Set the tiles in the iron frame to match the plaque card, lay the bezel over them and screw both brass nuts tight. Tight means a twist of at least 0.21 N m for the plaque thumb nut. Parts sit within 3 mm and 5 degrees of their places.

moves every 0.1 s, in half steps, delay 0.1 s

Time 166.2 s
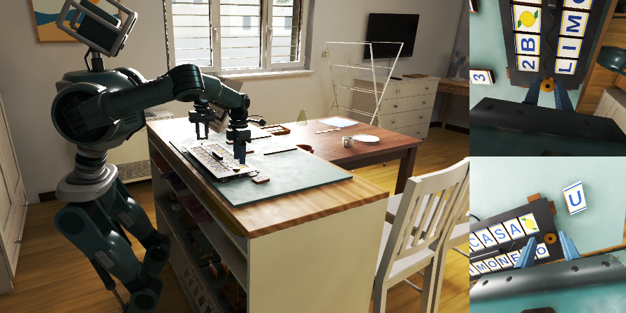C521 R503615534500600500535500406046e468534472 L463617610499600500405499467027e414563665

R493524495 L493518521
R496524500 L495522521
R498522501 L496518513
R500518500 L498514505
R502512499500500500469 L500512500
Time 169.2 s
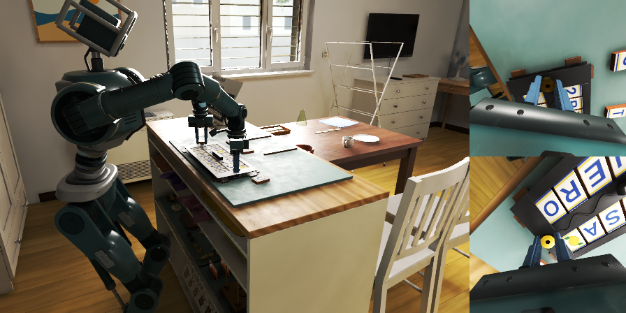C521 R500623532499600500517500598025e468533475 L462623614501600500598499481026e409562666

R504500500499610498500e500504496 L501502502502610499500
R504500500499610498500 L501502502502612499500
R504500498499610498500e500498500 L500502500500610500500
R504500498499610498500 L500502500500610500500
R504500498500610500500 L500502500502612499500
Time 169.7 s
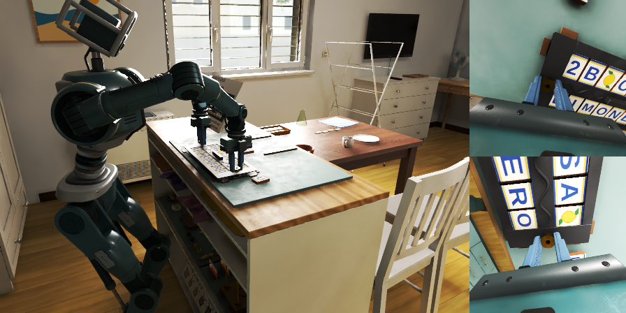C521 R501623532499600500593501538025e468532475 L462623614501600500536500407026e409562666

R502500499500602500500 L500502500502610499500
R502500499499566498500 L500502500500610500500e504494498
R501500497499526498500 L500502500500604500500
L500502500502566499500
L501502502502524499500
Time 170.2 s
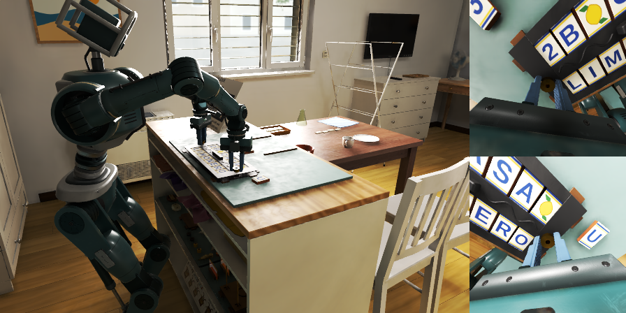C521 R501623532499600500598501479025e467530477 L462623614501600500450500413026e409562666

L501502502500504500500
hold
hold
R501500497500500500514 L500502500500498500514
R501500497500500500509 L500502500500498500509
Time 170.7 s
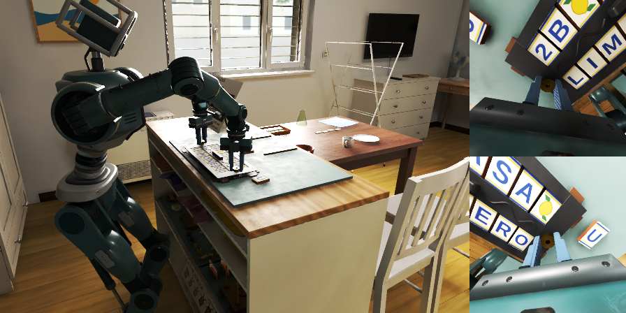C521 R501623532499600500598501479026e467530477 L462623614501600500440500420026e409562666

hold
hold
R500500500499492498500 L502500499500492500500
R500500500500454500500 L502500499500454500500
R501500502498412501500 L500498500500414500500
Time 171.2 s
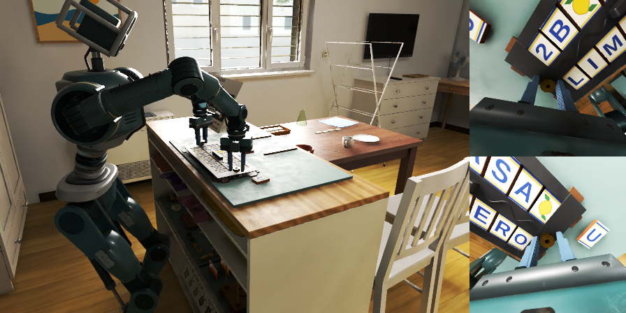C521 R501623532500600500598500481034e467530477 L462624614501600500443500418034e409562666

R501502502500390500500 L500498500500392500500
R500502500500388500500 L500498500500388500500
R501500497500388500500 L500498500500386500500
R502500499500388500500 L500498500498386501500
R501500502500386500500 L498500501498388501500e500494500
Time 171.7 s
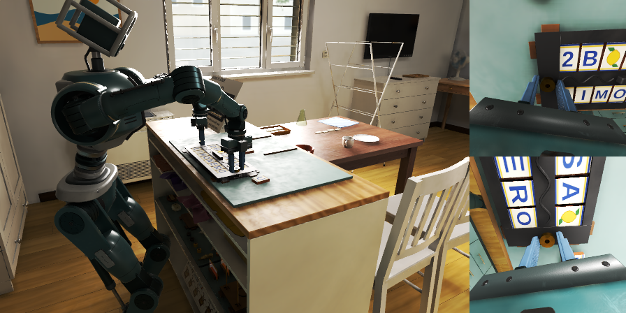C521 R501623532499600500574500567034e469535473 L462623614501600500531500405034e409563666

R501500502500386500500 L498500501500388500500
R500500500500388500500 L500498500500388500500
R500500500500388500500 L500498500498386501500
R500500500500388500500 L500500500498386501500
R500500500500388500500e502510495 L500500500500386500500
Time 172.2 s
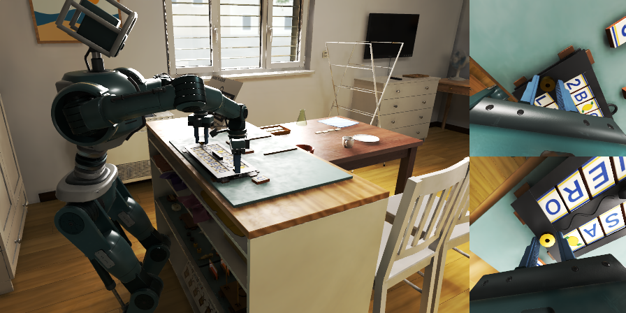C521 R501623532499600500470500595034e470542469 L462623614501600500599499488034e409563666

R500500500500386500500 L500500500500388500500
R500500500500386500500 L500500500500388500500
R500502500500388500500 L500500500500388500500
R500500500500388500500 L500500500500388500500
R500500500500388500500 L500500500498386501500e500496500
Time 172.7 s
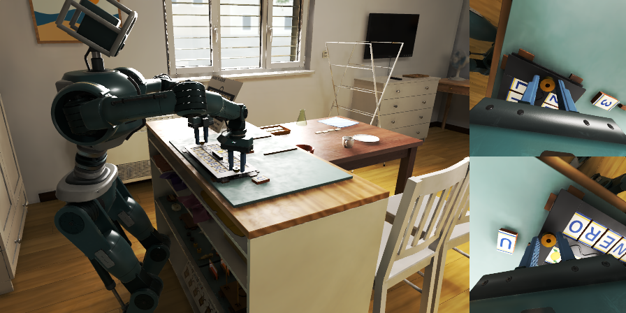C521 R501623532500600500406500533034e471544468 L462623614501600500569499572034e409563666

R500500500500388500500 L500500500498386501500
R500502500500386500500 L500500500500386500500
R500500500500388500500e500508496 L500500500500388500500
R500500500498386501500 L500500500500388500500
R500500500498386501500 L500500500500388500500
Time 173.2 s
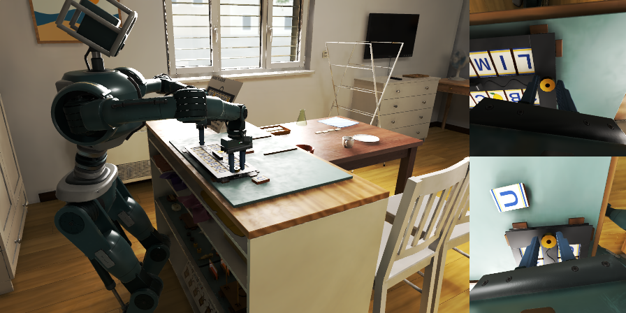C521 R501623532500600500423500436034e471548467 L462623614501600500472500596034e409563666

R500500500500388500500 L500500500500388500500
R500500500500388500500e501504497 L500500500498386501500e504496498
R500500500500388500500 L500500500498386501500
R500500500500392500500 L500500500500394500500
R499500498498422501500 L500500500500422500500
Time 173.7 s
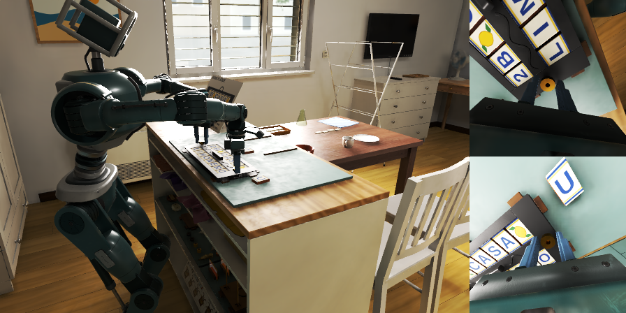C521 R501623532500600500517500401034e471549466 L462623614501600500403501525034e409563666

R500500500498454501481 L500500500500454500481
R501500502500480500500 L500500500500480500500
L500500500500494500500
R501500497500500500500
hold
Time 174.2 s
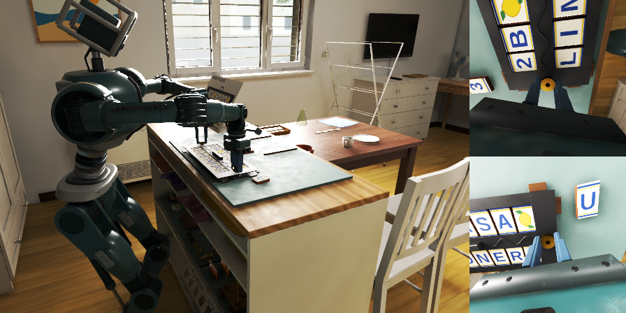C521 R501623532500600500555500416026e471551466 L462623614501600500401501485025e409564666

hold
R501500497500544500500 L500500500500544500500
R501500497500588500500 L500500500500588500500
R499500498500606500500e499488503 L500500500500606500500
R500500500500606500500 L500500500500606500500e502496499
R500500500500606500500 L500500500500606500500
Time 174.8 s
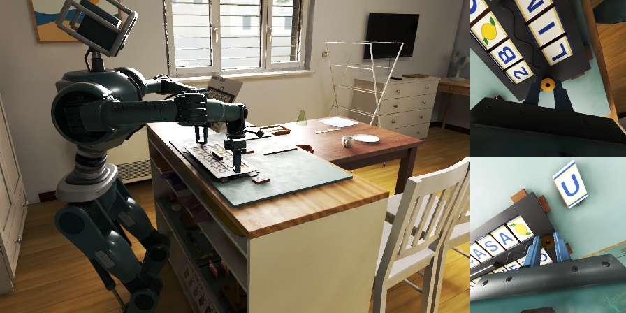C521 R501623532499600500508500400025e471550466 L462623614501600500406501535025e409564666

R500500500502606499500 L500500500502606499500
R500500500500606500500 L500500500502608499500
R501500502500606500500 L500500500502608499500
R501500502501606497500e499484507 L500500500500608500500
R502500504499606498500 L500500500500608500500e499492503
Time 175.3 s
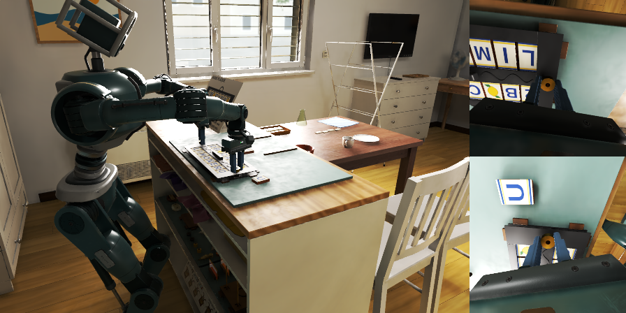C521 R501623532499600500416499445025e471547467 L462623614501600500486500599025e409564666

R502500504500606500500 L500500500502606499500
R502500504502606499500 L500500500502606499500
R504500503501606497500 L500500500500608500500
R504500504501606497500 L498500501500608500500
R504500504501606497500 L498500501502606499500
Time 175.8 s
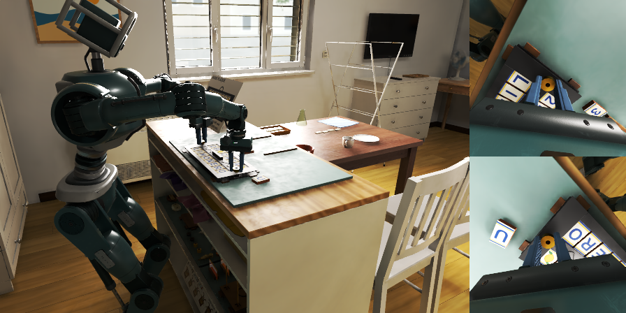C521 R501623532499600500404499529025e470544468 L462623614500600500568500574025e409563666

R506500504501606497500 L498500501502606499500
R506500504501606497500e498482510 L500500500500608500500
R506500504499606498500 L501500502500608500500
R508500503499604498500 L501500502500606500500
R507500501498606496500 L501500502500606500500e500494500
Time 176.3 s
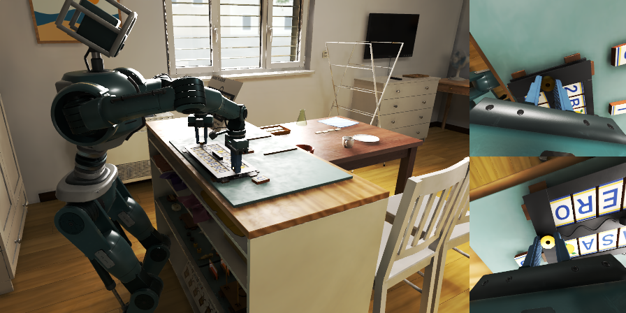C521 R500623532498600500470499595025e470541470 L462623614500600500599500485025e409563666

R507500501498606496500 L501500502499606498500
R507500501499606498500 L501500502499606498500
R506500499499606498500 L501500502502606499500
R506500499499606498500 L501500502502608499500
R506500499499606498500 L501500502500608500500
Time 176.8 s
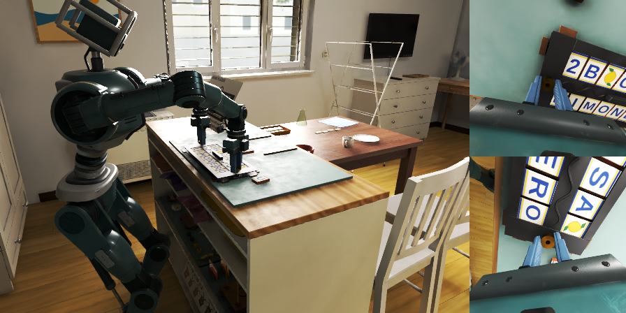C521 R500623532499600501569500572025e469536472 L462623614500600500533500406025e409562666

R505500497499606498500e494476519 L501500502502606499500
R505500497497606499500 L501500502501606497500e498494501
R505500497497598499500 L500500500500600500500
R505500497499564498500 L500500500500564500500
L500500500500524500500
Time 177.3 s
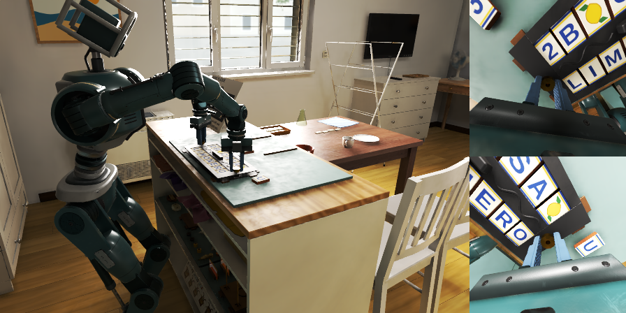C521 R501624532499600501599501489025e468532476 L462623614500600500444500417025e409562666

hold
hold
R503500496499500498514 L500500500500500500515
R503500496499500498509 L500500500500500500509
hold
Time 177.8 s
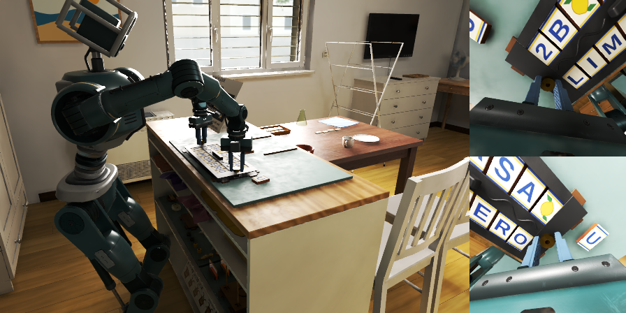C521 R501624532499600500599501484033e468531476 L462623614501600500441500419030e409562666

hold
R500500500500492500500 L500500500500492500500
R500500500500454500500 L500500500500454500500
R500502500498412501500 L500500500500412500500
R500502500498390501500 L500500500500392500500
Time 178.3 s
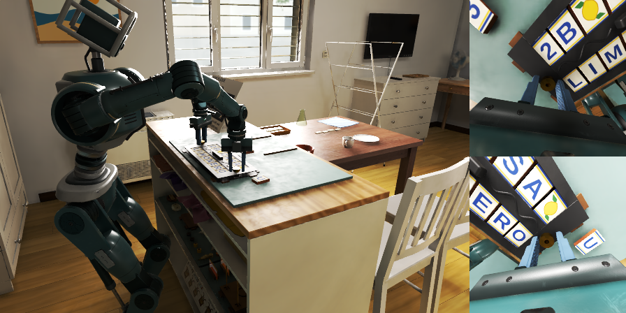C521 R501624532499600500599501516034e468533475 L462623614501600500470500405034e409562666

R500500500500386500500 L500500500500388500500
R500500500500388500500 L500500500500388500500e504496498
R500500500500388500500 L502500499500386500500
R501500502500388500500 L502500499498386501500
R500500500500388500500 L500502500498388501500
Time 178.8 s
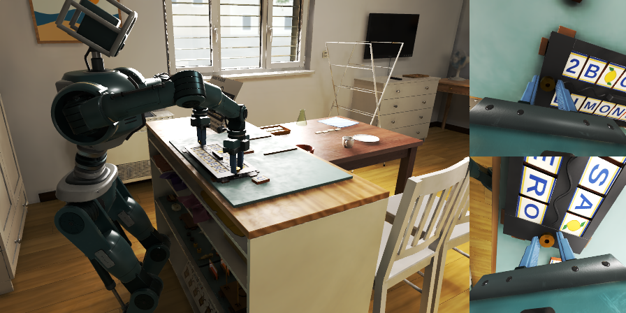C521 R501624532500600500545500589034e469538472 L462623614501600500559500419034e409562666

R500500500500388500500 L498500501500388500500
R500500500500388500500 L500500500500388500500
R500500500500386500500 L500500500500386500500
R502500499500388500500e502512495 L500500500500388500500
R500500500500388500500 L500500500500388500500e497494504
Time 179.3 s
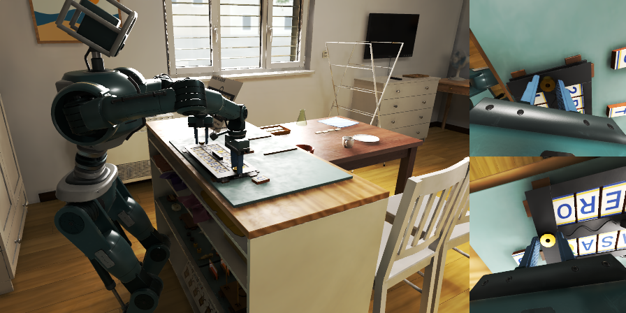C521 R501624532500600500446500584034e470542469 L462623614500600500600499509034e409563666

R500500500500386500500 L500500500498386501500
R500500500500388500500 L500500500500388500500
R500502500500388500500 L500500500500388500500
R500500500500388500500 L500500500500388500500
R500500500498386501500e500504500 L500500500500386500500
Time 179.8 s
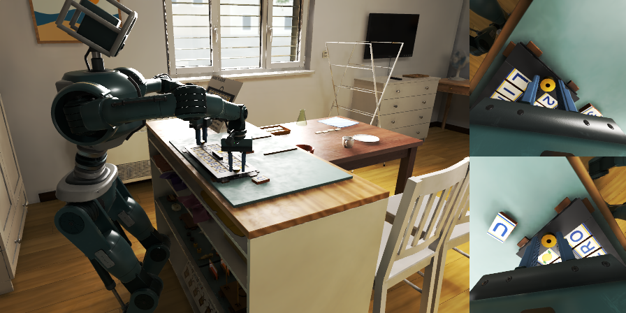C521 R501624532500600500400500497034e471546467 L462623614501600500543500590034e409563666

R500500500500388500500 L500500500500388500500
R500500500500388500500 L500500500500388500500
R499500498500386500500 L500500500500386500500e497496504
R500500500500386500500 L500500500500386500500
R500500500500388500500 L500500500498386501500
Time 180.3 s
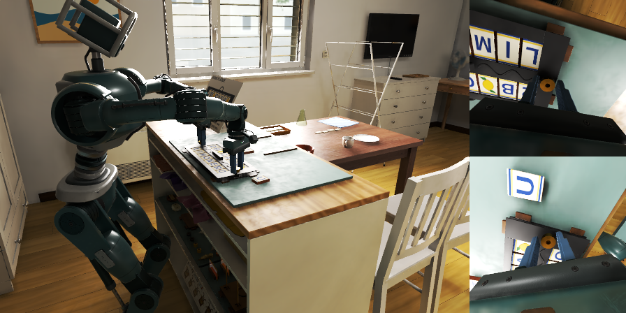C521 R501624532500600500452500412034e471548466 L462623614501600500444500583034e409563666

R500500500498388501500 L500500500498388501500
R500502500498386501500e501504502 L500500500500386500500
R501500502500392500500 L500500500500392500500
R500500500500422500500 L500500500500422500500
R500500500500454500481 L500500500500454500481
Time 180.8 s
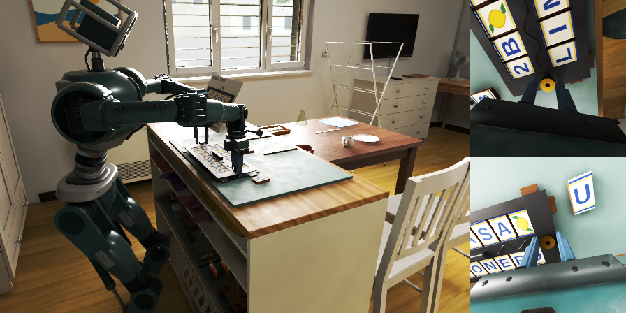C521 R501624532500600500547500412034e471550466 L462623614501600500400501498034e409563666

R500500500500480500500 L500500500500480500500
hold
hold
hold
hold
R501500497500544500500 L500500500500544500500
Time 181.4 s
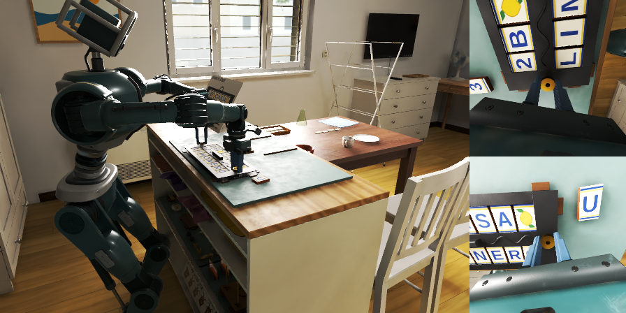C521 R501624532499600500559501419025e471551466 L462623614501600500401501485025e409564666

R501500497500588500500 L500500500500588500500
R499500498500606500500 L500500500500604500500
R499500498500608500500e499486503 L500500500500606500500
R500500500500608500500 L500500500502606499500
R500500500500608500500 L500500500502608499500e501494502
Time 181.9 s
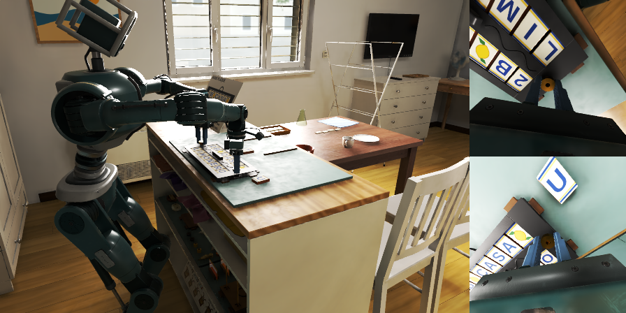C521 R501624532499600500474500404025e471549466 L462623614501600500426501567025e409564666

R500500500500606500500 L500500500502608499500
R501500502500606500500 L500500500500606500500
R501500502500606500500e501490506 L500500500500606500500
R501500502500606500500 L500500500502606499500
R502500504500606500500 L500500500502606499500
